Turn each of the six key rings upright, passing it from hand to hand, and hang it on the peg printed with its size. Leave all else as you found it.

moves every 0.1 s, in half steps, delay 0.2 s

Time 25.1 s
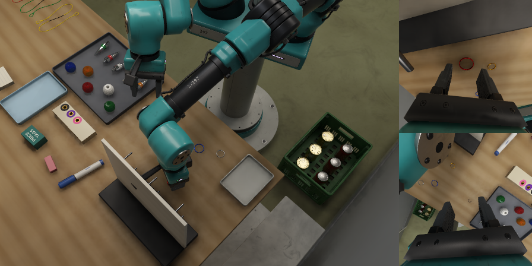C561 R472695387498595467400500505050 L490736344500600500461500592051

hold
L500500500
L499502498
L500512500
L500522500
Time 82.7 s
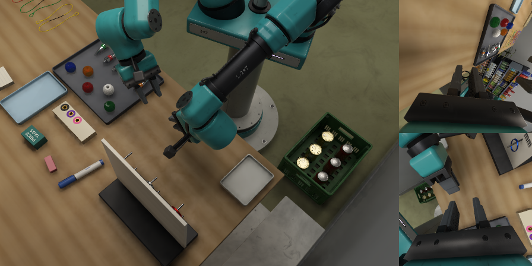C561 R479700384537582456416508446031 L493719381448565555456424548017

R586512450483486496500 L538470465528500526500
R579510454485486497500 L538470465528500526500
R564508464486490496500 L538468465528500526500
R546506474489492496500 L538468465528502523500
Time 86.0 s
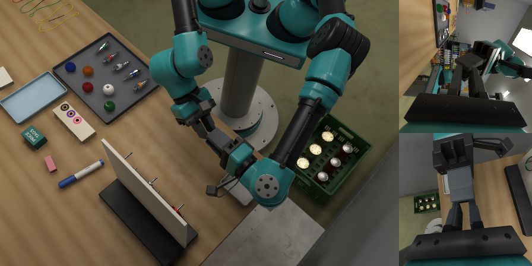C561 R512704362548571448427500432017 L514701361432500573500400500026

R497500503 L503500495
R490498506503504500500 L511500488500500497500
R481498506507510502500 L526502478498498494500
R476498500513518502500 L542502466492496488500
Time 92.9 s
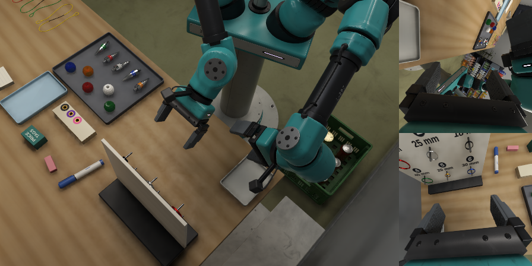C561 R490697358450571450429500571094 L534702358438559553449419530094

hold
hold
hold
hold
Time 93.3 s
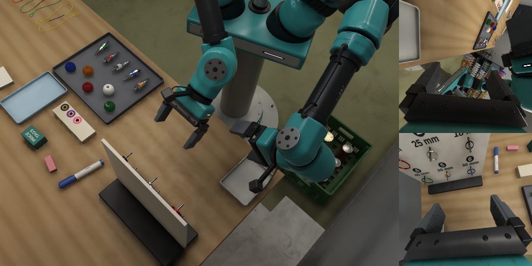C561 R490697358450571450429500571094 L534702358438559553449419530094

hold
hold
hold
hold
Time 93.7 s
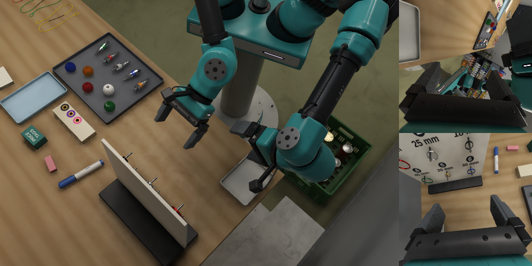C561 R490697358450571450429500571094 L534702358438559553449419530094

hold
hold
hold
hold
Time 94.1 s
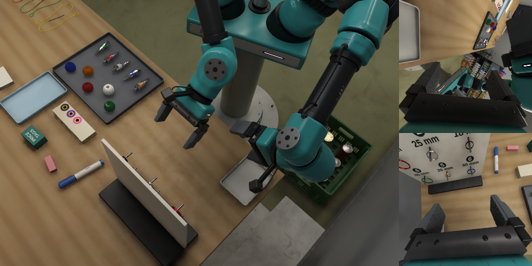C561 R490697358450571450429500571094 L534702358438559553449419530094

hold
hold
hold
hold
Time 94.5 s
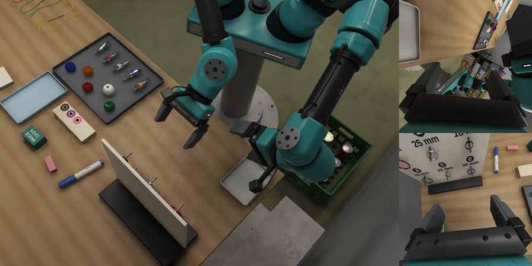C561 R490697358450571450429500571094 L534702358438559553449419530094

hold
hold
hold
hold
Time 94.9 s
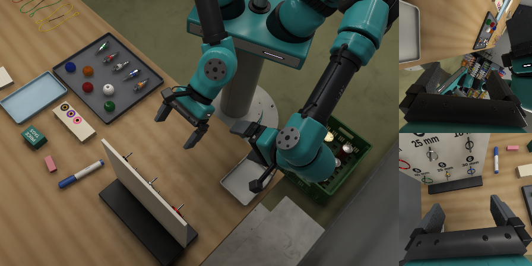C561 R490697358450571450429500571094 L534702358438559553449419530094

hold
hold
hold
hold
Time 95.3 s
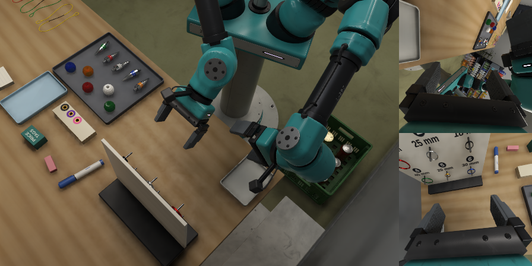C561 R490697358450571450429500571094 L534702358438559553449419530094

hold
hold
hold
hold
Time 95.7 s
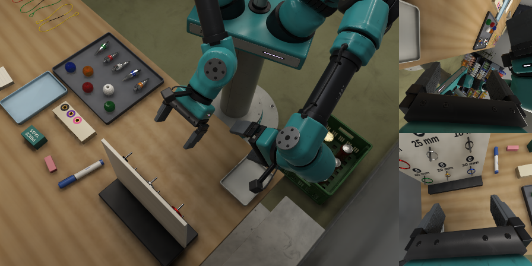C561 R490697358450571450429500571094 L534702358438559553449419530094

hold
hold
hold
hold
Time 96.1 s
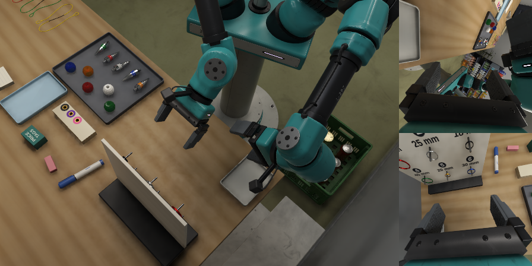C561 R490697358450571450429500571094 L534702358438559553449419530094

hold
hold
hold
hold
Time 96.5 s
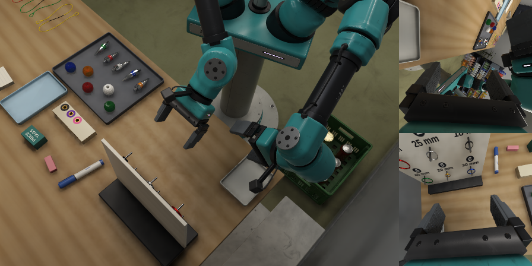C561 R490697358450571450429500571094 L534702358438559553449419530094

hold
hold
hold
hold
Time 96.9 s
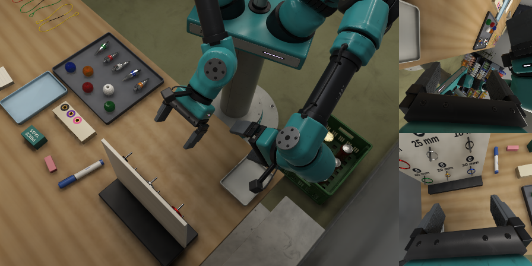C561 R490697358450571450429500571094 L534702358438559553449419530094

hold
hold
hold
hold
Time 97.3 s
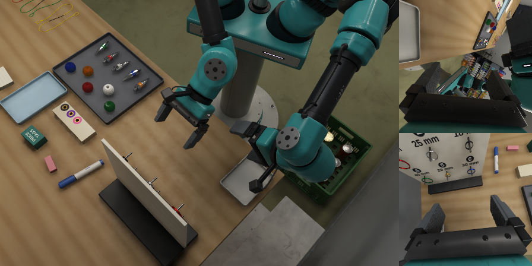C561 R490697358450571450429500571094 L534702358438559553449419530094

done
